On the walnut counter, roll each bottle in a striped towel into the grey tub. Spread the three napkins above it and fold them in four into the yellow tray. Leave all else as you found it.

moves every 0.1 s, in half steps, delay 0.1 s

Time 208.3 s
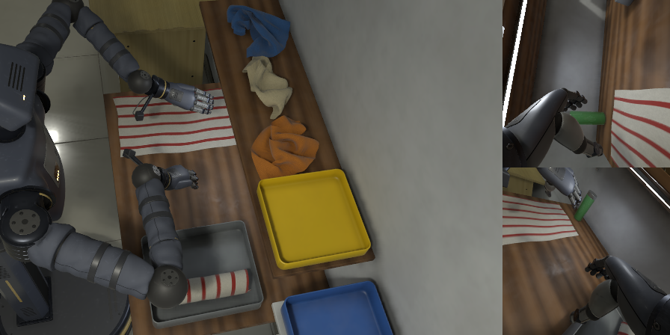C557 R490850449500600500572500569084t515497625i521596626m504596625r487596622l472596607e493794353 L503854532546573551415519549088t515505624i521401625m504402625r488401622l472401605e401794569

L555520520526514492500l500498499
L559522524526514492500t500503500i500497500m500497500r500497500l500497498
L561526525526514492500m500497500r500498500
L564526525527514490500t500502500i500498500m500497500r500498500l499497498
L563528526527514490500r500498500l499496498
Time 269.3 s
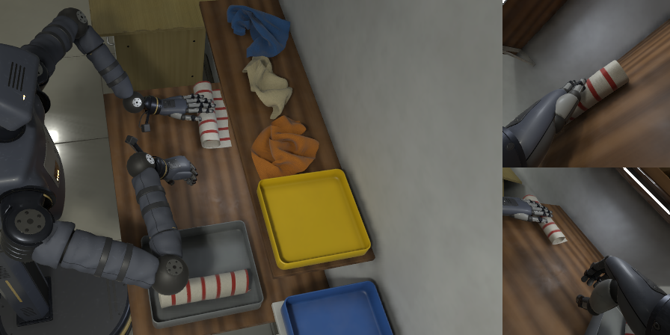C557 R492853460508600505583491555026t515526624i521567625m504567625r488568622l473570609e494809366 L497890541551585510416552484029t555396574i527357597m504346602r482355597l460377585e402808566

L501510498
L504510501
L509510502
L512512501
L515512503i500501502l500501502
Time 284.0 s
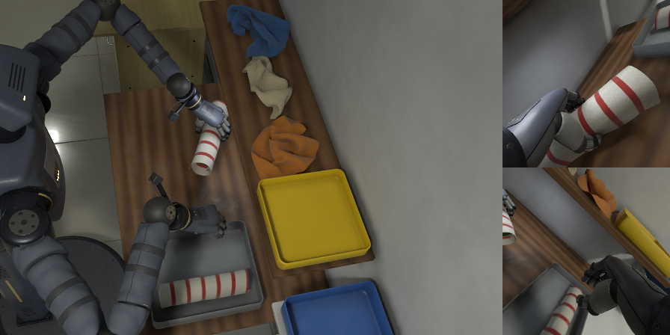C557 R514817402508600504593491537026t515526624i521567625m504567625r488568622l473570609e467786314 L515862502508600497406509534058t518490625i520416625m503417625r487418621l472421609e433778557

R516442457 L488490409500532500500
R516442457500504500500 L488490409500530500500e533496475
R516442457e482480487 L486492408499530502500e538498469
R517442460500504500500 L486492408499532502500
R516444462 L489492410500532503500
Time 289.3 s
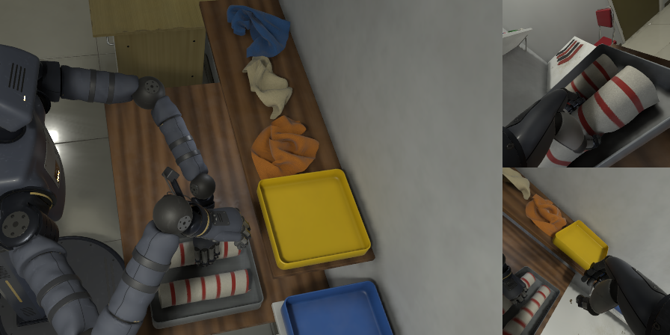C557 R523773377508600503594491532026t515526624i521567625m504567625r488568622l473570609e464775312 L511880413501600495485505599058t518490625i521416625m503417625r487418621l472421609e467806501

L498504499
L499504502
L499504502
L499506502
L500506500
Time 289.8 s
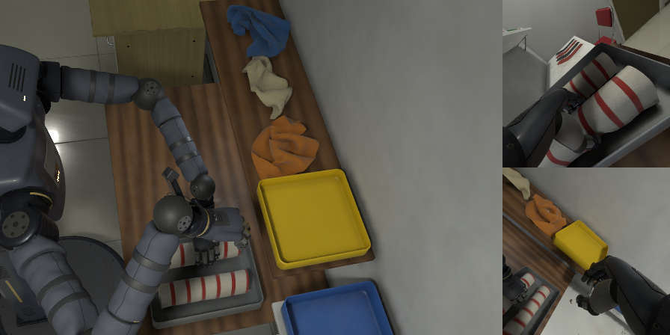C557 R523773377508600503594491532026t515526624i521567625m504567625r488568622l473570609e464775312 L511882413501600495485505599058t518490625i521416625m503417625r487418621l472421609e467807501

L500504500
L498504499
L498504499
L499506502
L499506502m501513498l500502500
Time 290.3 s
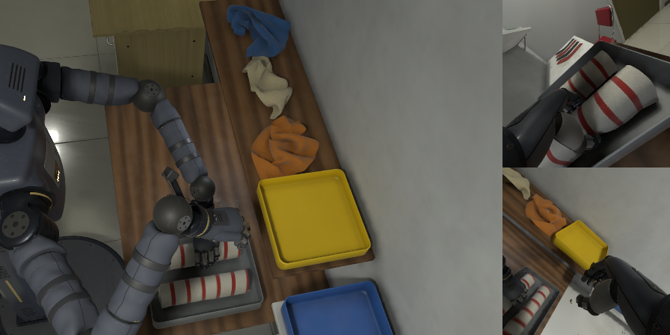C557 R523773377508600503594491532026t515526624i521567625m504567625r488568622l473570609e464775312 L511883413501600495485506599058t518489625i520416625m503417625r487418621l472421609e467808500

L499508502
L500498500
Lr500505500
Li500525496
hold
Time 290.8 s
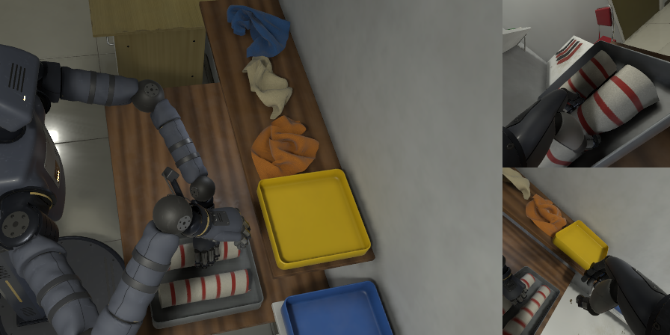C557 R523773377508600503594492532026t515526624i521567625m504567625r488568622l473570609e464775312 L511883413501600495485505599057t519489625i520416625m503417625r487418621l472421609e467808500

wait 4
L499500502t500460490i500523497
Lt498472495i500517498m501509498r500503500l500500501
Lt497492499i500505500m501501499r500499500l500494501
Lt497501500i501500500m501498500r500497500l501495500
Lt497501500l501495500
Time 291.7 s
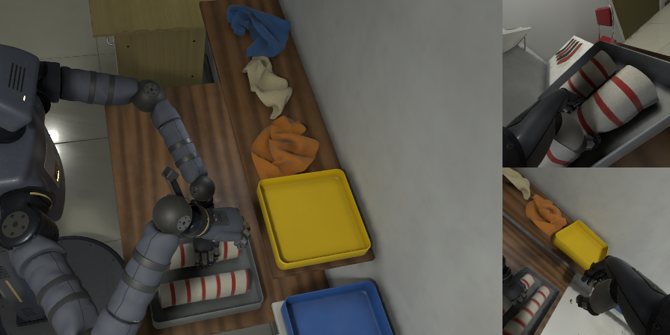C557 R523773377508600503594491532026t515526624i521567625m504567625r488568622l473570609e464775312 L511883413501600495485506599060t517490624i521415625m504416625r487417621l472417610e467808500

L500500500t497500500i500501500l500497500
Lt498502500i500498500m500497500r500496500l500496500
Lt498503500l500496499
Lt499502500i500498500r500498500
Lt501501500
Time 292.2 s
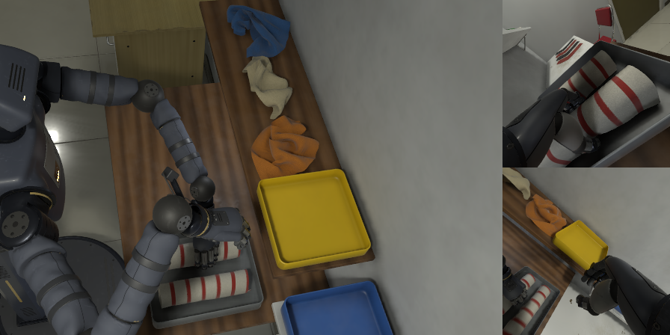C557 R523773377508600503594491532026t515526624i521567625m504567625r488568622l473570609e464775312 L511883413501600495485505599066t514494624i521413625m504413625r487412621l473412610e467808500

Lt501503500i500497500m500497500r500497500l499495499
hold
hold
hold
Lt500503500i500497500m500497500r500497500l500498499
Ll500498499
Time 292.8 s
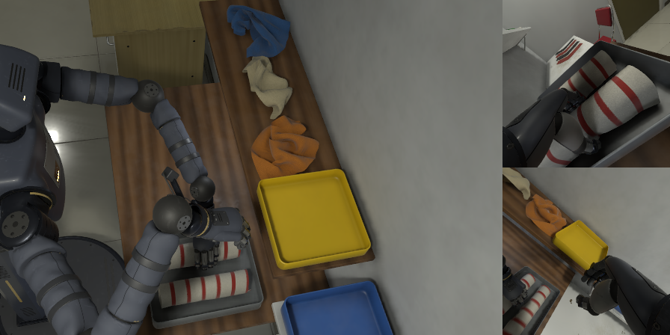C557 R523773377508600503594491532026t515526624i521567625m504567625r488568622l473570609e464775312 L511883413501600495485505599073t515497625i521409625m504409625r487409622l472407608e467808500

hold
Ll500501500
hold
Ll500501501
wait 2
L500496500l500499500
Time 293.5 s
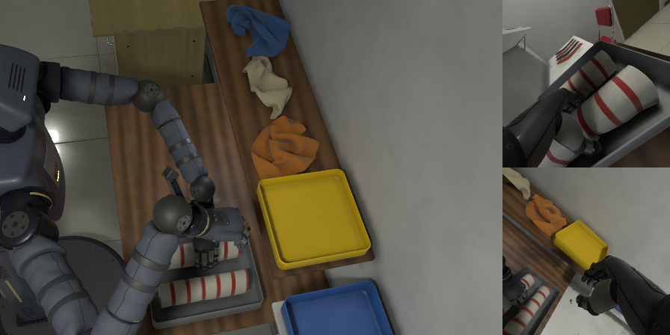C557 R523773377508600503594491532026t515526624i521567625m504567625r488568622l473570609e464775312 L511883413501600495485505599077t515500624i521407625m504407625r487407622l472407608e467808500

L500490500
L500480500
L499472502
L499466502
L500462500
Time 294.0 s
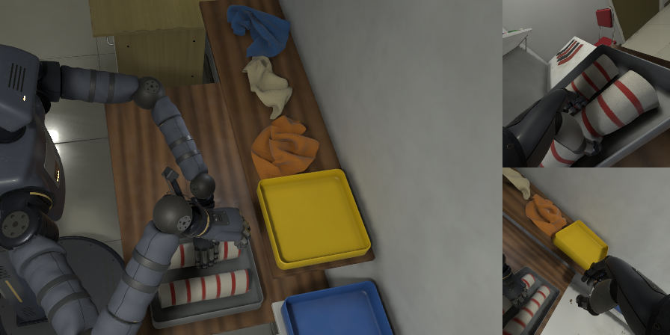C557 R523773377508600503594491532026t515526624i521567625m504567625r488568622l473570609e464775312 L511878413501600495485505599077t515500624i521407625m504407625r487407622l473407608e467805502

L498460499
L498458503500498500500
L495458514502494501500e503456520
L492456524502488501500
L487454535500482500500
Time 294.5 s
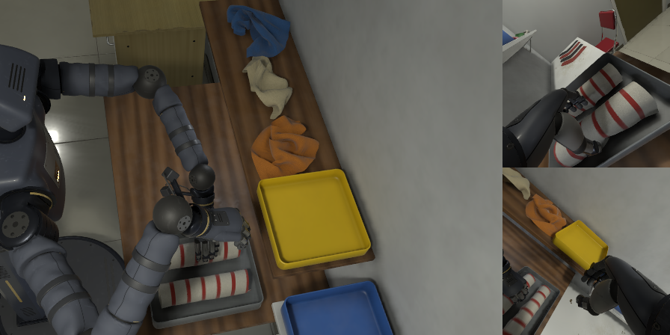C557 R523773377508600503594491532026t515526624i521567625m504567625r488568622l473570609e464775312 L510866416501600495480505598077t515500624i521407625m504407625r487407622l473407608e468795507

L482454544500476500500
L483456547500476500500
L484462543499478502500e485434537
L489474529499484502500
L493484517500490500500
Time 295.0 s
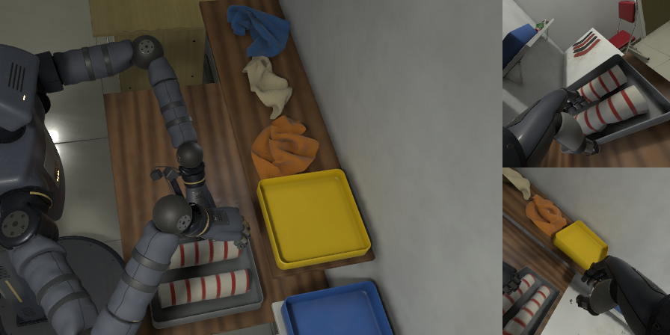C557 R523773378508600503594491532026t515526624i521567625m504567625r488568622l473570609e464774312 L506856426502600495462506592077t515500624i521407625m504407625r487407622l473407608e465778517

L495494506
hold
hold
L500498500
L499498502
R501498506 L497500508500498500500
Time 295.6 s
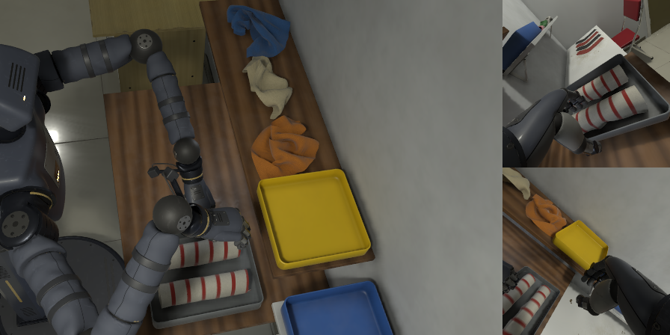C557 R523773377508600503594491532026t515526624i521567625m504567625r488568622l473570609e464775312 L506855427502600495460505592077t515500624i521407625m504407625r487407622l473407608e464777518

R502498514i500501500m500501500r500501500l500501500 L495500514500494500500
R503498527 L491498526500490500500
R503498540501500498500t500498500i500502500m500502500r500502500l500502500 L486496539500486500500
R505496554r500501500 L478496553500482500500e477460531
R506494566501500496500t500497500i500502500m500502500r500502500l500502500 L474494565500478500500
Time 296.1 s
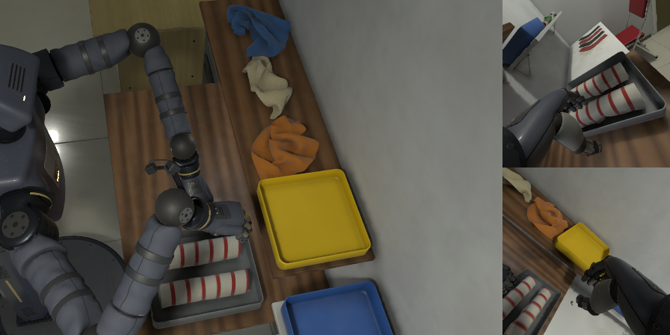C557 R524772384509600503594491532029t515525624i521569625m504569625r487569622l473571609e468773317 L504855434503600495453505588077t515500624i521407625m504407625r487407622l473407608e461770523

R507494575 L469494576499474502500
R509494582501500496500t500498500i500502500m500502500r500502500l500502500 L467494582500470503500
R511494586 L467494585500470503500
R513496584501500496500t500498500i500502500m500502500r500502500l500502500e538478556 L468494583499470502500r500501500
R514498582e536478556 L469494582496472502500t501495500i500503500m500501500
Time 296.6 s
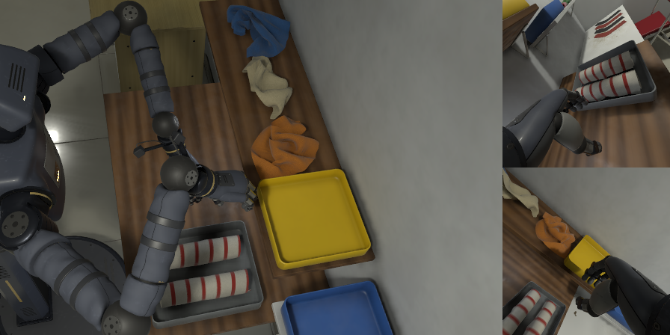C557 R526771402511599504594488532034t515522624i521571625m504571625r487572622l473573609e478769327 L496853452503600496434505575077t515500624i521407625m504407625r487407622l473407608e451770539

R515496583502500497500t500498500i500502500m500502500r500502500l499502500e535480561 L469494582495474504500t500498500i500502500m500502500r500502500l499500500
R518498583 L471494583492476507500t500495500i500503500l499500500
R521500585501500498500l500502500 L473494584491476508500t500499500i500501500m500502500r500502500l500501500
R523502587t501499500m500501500r500501500 L474492583490476507500t500496500i500503500
R523502587501500498500t501498500i500501500m500501500r500501500 L472494581490476507500t500501500i500501500m499500500r500502500
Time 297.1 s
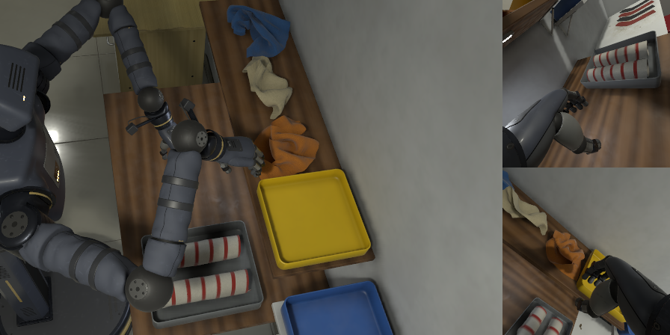C557 R532771427513599504594486532038t514520624i521574625m504574625r487574622l473576609e489764348 L488851476500599489416506554070t515495625i521410625m504409625r487409621l473410609e426774560

R523502587r500501500l500501500 L474494583490476507500t500496500i500503500m500501500l499498499e402524545
R523502587501500496500t500498500i500502500m500501500r500502500l500502500 L472494581488478509500t500499500i500501500m500503500r500503500l499498500e399526540
R523500587m500501500r500501500 L472494581488478509500t500496500i500503500m500501500e400524531
R523500587m500502500r500502500 L474492583490476507500t500499500i500501500m500503500r500502500l499500500e402526522
R524502585501500498500t500499500r500501500 L474494583488476509500t500497500i500502500m500501500l500501500e401528516
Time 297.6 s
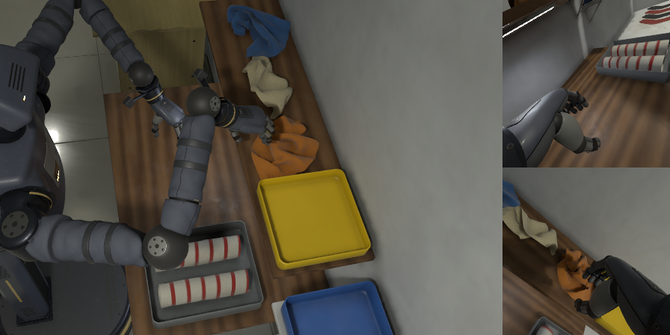C557 R538771450515599505594484532042t515518624i521576625m504575625r487576622l473578609e493760370 L480850498497598479406505535064t515492625i521414625m504411625r487412621l473411609e400781569

R524502582t500499500i500501500r500501500l500501500 L474494583488478509500t500492500i500504500m500503500r500502500l500502500e407524508
R523504579502500497500 L475492581490478507500t500499500i500501500m500501500e417518501
R524508572t500499500m500501500r500501500 L476492577488480506500t500502500m500502500
R525510563 L478494571488482506500i500499500
R526514552 L477496565489484504500
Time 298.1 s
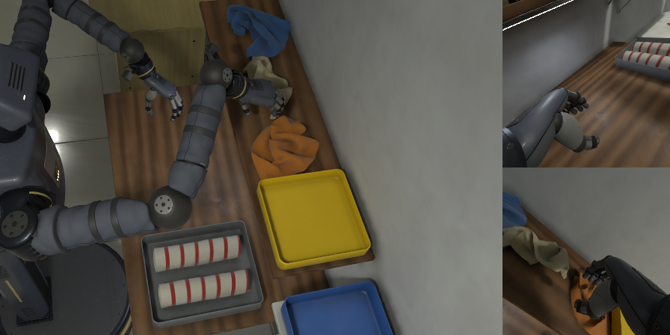C557 R545772471516599505593483532045t515517624i521577625m504577625r487577622l473579609e492759390 L473848519496594467401501515060t515490625i521416625m504414625r487414621l473413609e378786569

R526518539 L480494557490486503500m500501500
R523518529 L484496548492488501500
R519516519 L487496535493492502500
R513514512 L490496527494494501500
R510510507 L493498520
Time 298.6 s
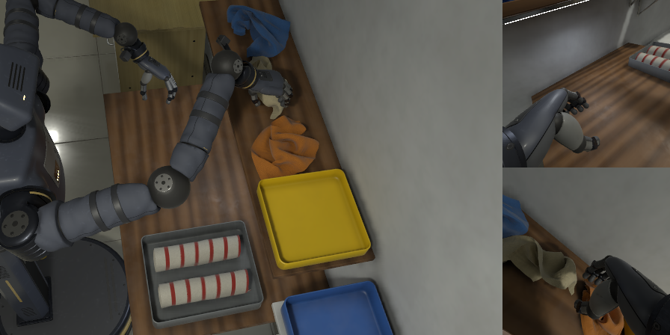C557 R551777480516599505593483532045t515517624i521577625m504577625r487578622l473579609e491762399 L469846532498591459400499504060t515491625i521416625m504415625r487414621l472413609e368789567

R506506505 L496500512497498500500
hold
hold
hold
hold
hold
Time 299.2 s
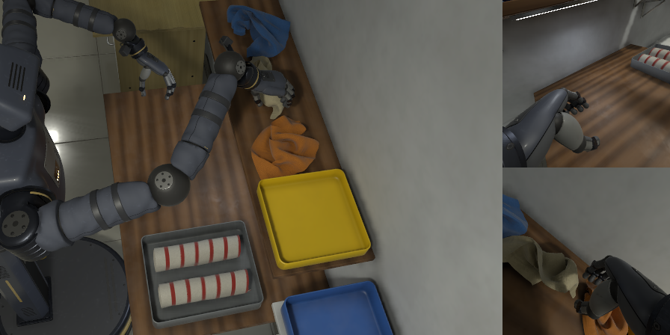C557 R552778481516599506593483532045t515517624i521577625m504577625r487578622l473579609e491762400 L468846534499591458400500502060t515491625i521416625m504415625r487414621l472413609e367789567

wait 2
R501502498497498500500m500499500 L500500497
R502504497494496501500t500501500m499500500r500498500l500498500
R504506495489492502500t500505500i500497500m500499500
R505510494485488504500t500503500m500497500r500497500
R503514492482484504500t500507499i500496500m500498500r500497500l499498500
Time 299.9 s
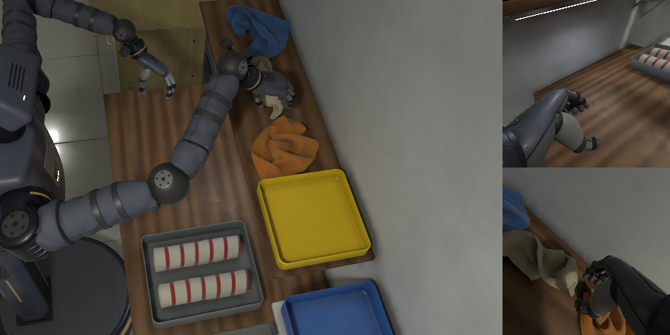C557 R552779480515599499592487538040t515520624i521574625m504576625r487576622l473578609e490762402 L468846534499591458400500502060t515491625i521416625m504415625r487414621l472413609e367789567

R503516492479484505500t501515497i499492499m500495499r500496500l499496500e491488516
R504516491478484503500t500501500i500499500m500499500l500496500e489480519
R506514492478484503500t500507499i500495499m500496500r500497500l500496500e484482518
R504516495482486504500t499495502i500500501m500498501
R504518495486488502500t500501500i500498500m500499500
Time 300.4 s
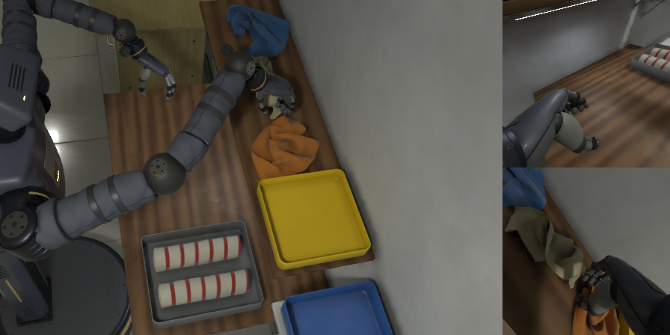C557 R554784477512598482585499552026t515529623i521568625m504571625r487571622l472572609e487759407 L468846534499591458400500502060t515491625i521416625m504415625r487414621l472413609e367789567

R501522498492492501500t500496501i500501500m500498500
R501522498i500501500
R500522500m500499500
R499518502 L500500500
R498512503t500499500
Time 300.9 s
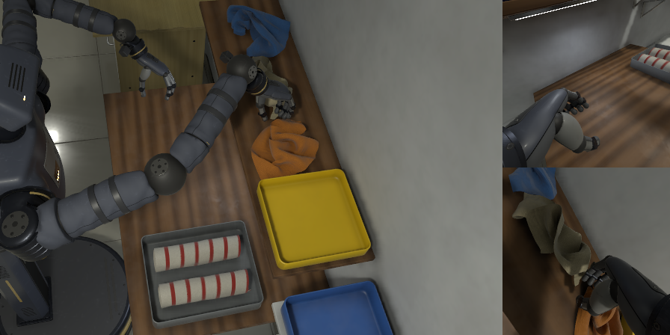C557 R554789477512597479583501555029t515525624i521569625m504570625r487570622l472572609e488761407 L468846534499591458400500502060t515491625i521416625m504415625r487414621l472413609e367789567

R499508502
hold
hold
hold
hold
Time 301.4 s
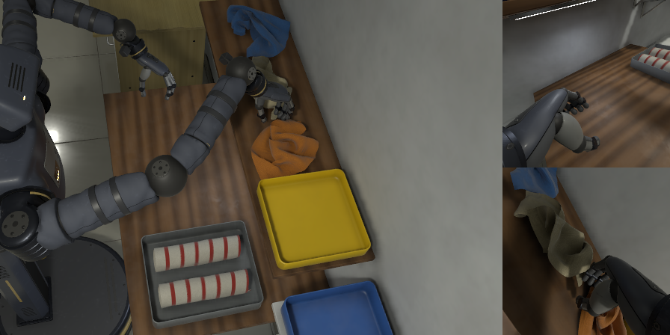C557 R554790478512597479583501555030t515524624i521570625m504570625r487570622l472572609e489762406 L468846534499591458400500502060t515491625i521416625m504415625r487414621l472413609e367789567

hold
hold
hold
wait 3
R500502500
R500506500
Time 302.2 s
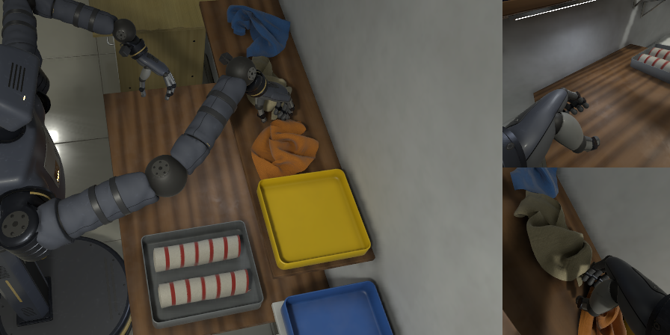C557 R554790478512597479583501555030t515524624i521570625m504570625r487570622l472572609e489762406 L468846534499591458400500502060t515491625i521416625m504415625r487414621l472413609e367789567

R500510500
hold
R501500498
hold
R498500499
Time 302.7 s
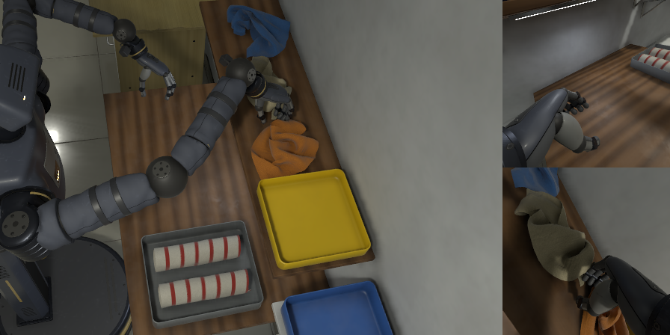C557 R554791478512597479583501555030t515524624i521570625m504570625r487570622l472572609e489763406 L468846534499591458400500502060t515491625i521416625m504415625r487414621l472413609e367789567

R498504499
R498504499
R496502499
R490502497
R485502497
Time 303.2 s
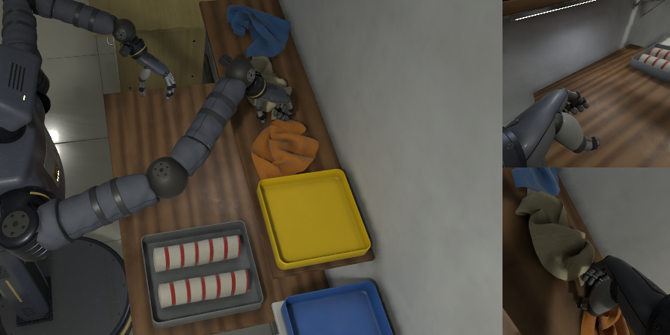C557 R553792478512597479583501555031t515524624i521570625m504570625r487570622l472572609e489763405 L468846534499591458400500502060t515491625i521416625m504415625r487414621l472413609e367789567

R484504495
R482504494i500499500
R479504495499500502500
R478504493i501498500
R476504495i501497500
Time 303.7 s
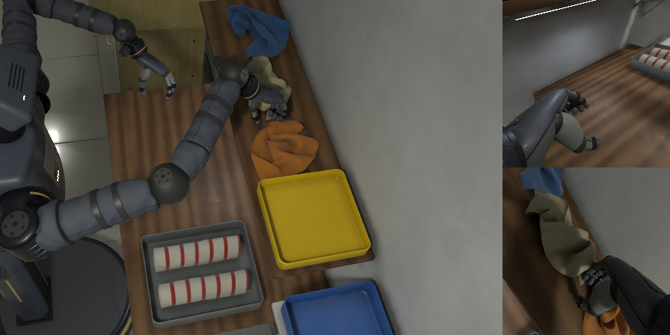C557 R548792476513597479583501555031t515524624i521571626m504570625r487570622l472572609e491763400 L468846534499591458400500502060t515491625i521416625m504415625r487414621l472413609e367789567

R475504494
R475504494
R473504493
R473504493i500498499
R473504493
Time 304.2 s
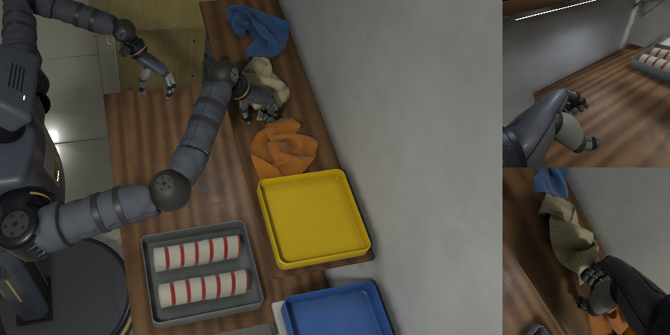C557 R543792475513597479583501555030t515524624i521570626m504570625r487570622l472572609e492762397 L468846534499591458400500502060t515491625i521416625m504415625r487414621l472413609e367789567

R475504494
R476502492
R475502494
R475502494
R476504495
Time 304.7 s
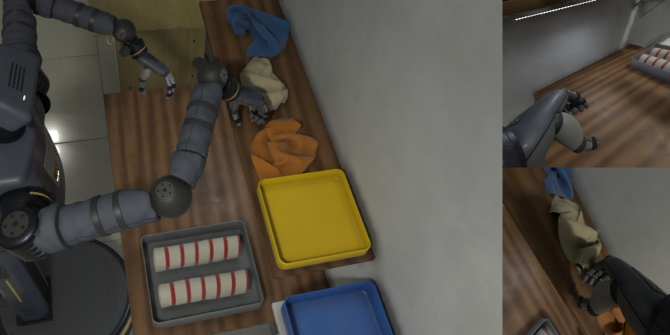C557 R536792473513597479583501555030t515524624i521569625m504570625r487570622l472572609e493762392 L468846534499591458400500502060t515491625i521416625m504415625r487414621l472413609e367789567

R478504493
R479502495i500499501
R479502495
R482504494
R484504495
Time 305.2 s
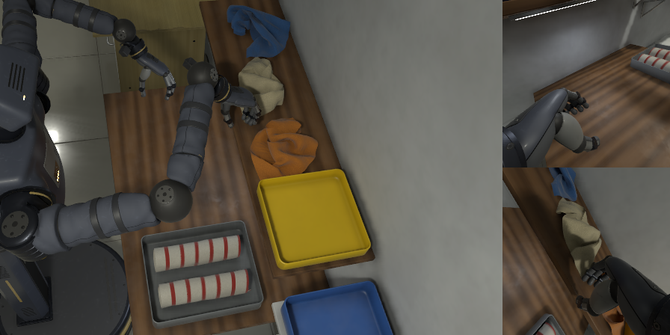C557 R530792472513597479583501555031t515524624i521570626m504570625r487570622l472572609e493761390 L468846534499591458400500502060t515491625i521416625m504415625r487414621l472413609e367789567

R488504496
R491504498
Ri501497499
hold
hold
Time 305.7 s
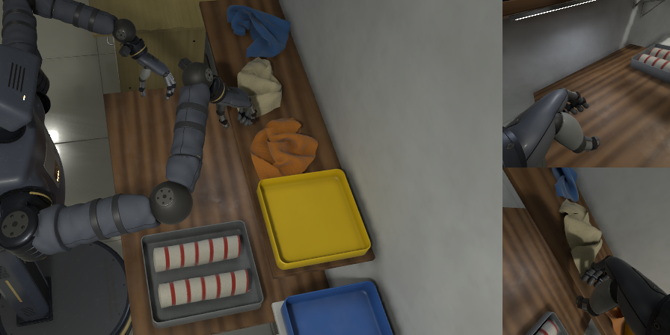C557 R528792471513597479584501555030t515524624i521569626m504570625r487570622l472572609e493761389 L468846534499591458400500502060t515491625i521416625m504415625r487414621l472413609e367789567

hold
R500500500
R502496501500500503500t500499500i500501500m500501500r500501500l500501500
R506492505505504504500
R508490509510510507500t500497500i499504500m500503500r500502500l500503500
R510492513514514511500m500502500r500502500
R513496517519516514500t500497500i500504500m500503500r500503500l500503500
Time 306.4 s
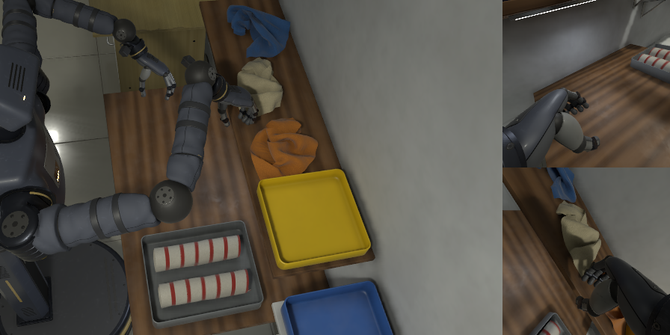C557 R529791472509598482585502552033t515523624i521570625m504571625r487572622l472573609e493761390 L468846534499591458400500502060t515491625i521416625m504415625r487414621l472413609e367789567

R513500517520516513500
R512504514517514510500t500498500l500502500
R508504509511510508500i500501500
R504504505506506505500
hold
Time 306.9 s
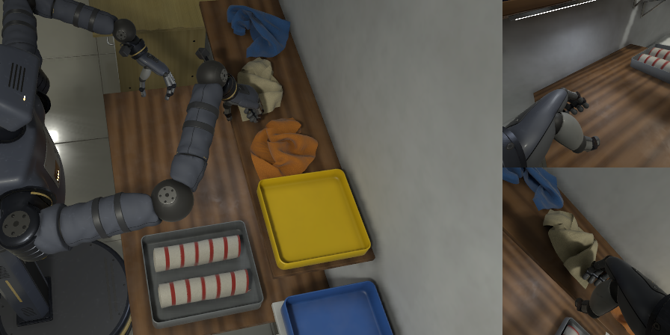C557 R532791477496600497591505541039t515519624i521574625m504574625r487574622l472577609e493764392 L468846534499591458400500502060t515491625i521416625m504415625r487414621l472413609e367789567

hold
hold
hold
R501506498501500498500
R501508498
hold
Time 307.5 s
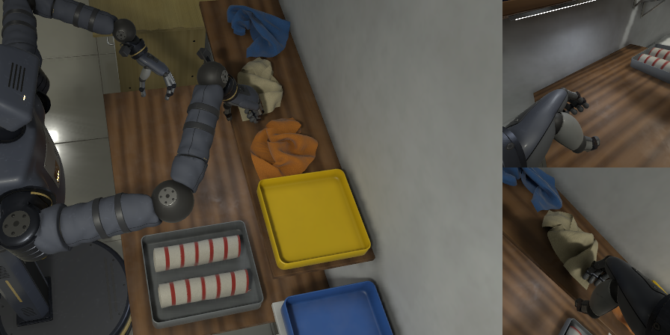C557 R532792477497600498591504540040t515519624i521574625m504574625r487574622l472577609e494765392 L468846534499591458400500502060t515491625i521416625m504415625r487414621l472413609e367789567

R498502499
hold
R500504500
hold
Rm500501500
R496506499
R490506497500500500500
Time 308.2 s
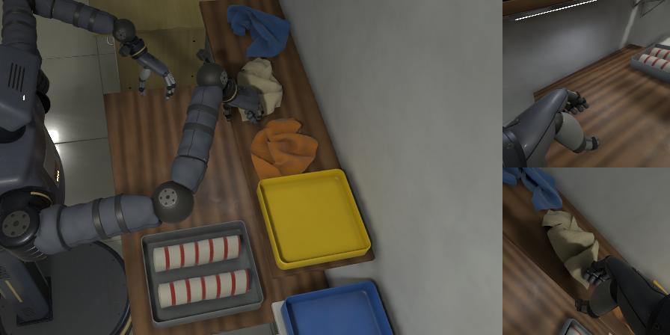C557 R532792477497600499591503540040t515519624i521574625m504574625r487574622l472577609e494765392 L468846534499591458400500502060t515491625i521416625m504415625r487414621l472413609e367789567

R486506495502500497500
R485508494504500491500m500500501
R485510494505500486500i500499501
R484510495507500483500i500498501
R484510495509500482500
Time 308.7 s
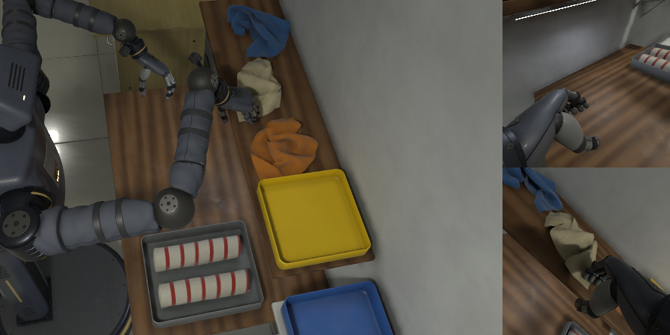C557 R529793476506600502591493540041t515519624i521575626m504576625r487575622l472577609e495766386 L468846534499591458400500502060t515491625i521416625m504415625r487414621l472413609e367789567

R484512495511500478500m501498500
R486512495511500476500i500499499
R485512497511500476500i500499499
R485514497512500474500m500498500
R488514496513500472500i500501500
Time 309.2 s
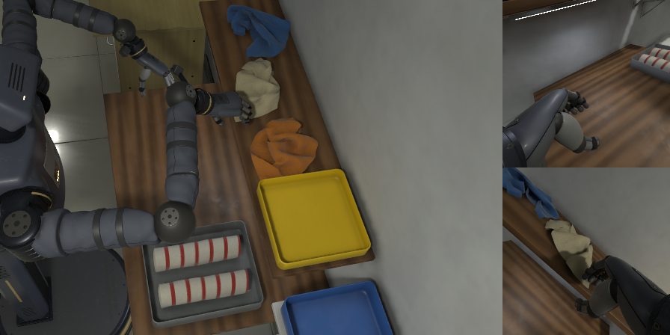C557 R526794476528595512587469538040t515519624i521573625m505576626r487575622l472577609e496769379 L468846534499591458400500502060t515491625i521416625m504415625r487414621l472413609e367789567

R488514496513500472500m499497500
R490514497513500472500
R490514497513500472500m500496499
R492514497512500474500m500496499
R494514498511500476500m500496499
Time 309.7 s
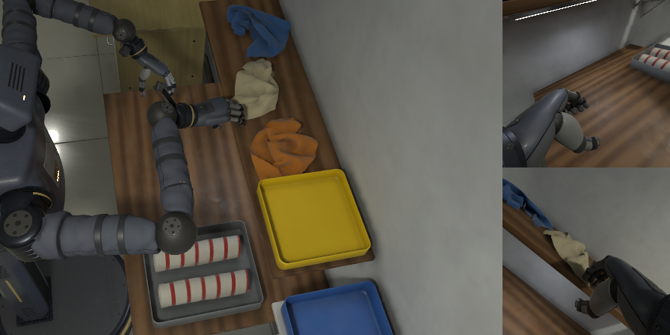C557 R524796475552582523576443533040t515519624i521574625m504575626r487575622l472577609e497774376 L468846534499591458400500502060t515491625i521416625m504415625r487414621l472413609e367789567

R494514498511500476500
R494512498509500477500m500496499
R496512499507500480500
R499512502506500485500
R499510502507500488500
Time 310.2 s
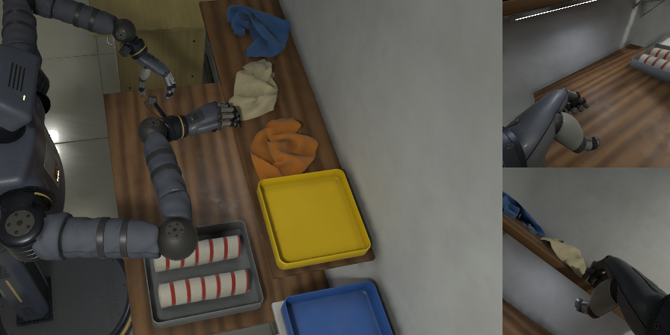C557 R523798475568568529562426527041t515519624i521575625m504575625r487575622l472577609e497780376 L468846534499591458400500502060t515491625i521416625m504415625r487414621l472413609e367789567

hold
R500506500i500498500m501496499
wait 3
Rt500499500r500501500l500501500
R500502500499498502500t500497500i500500499m500499499r500503500l500503500
R502500501
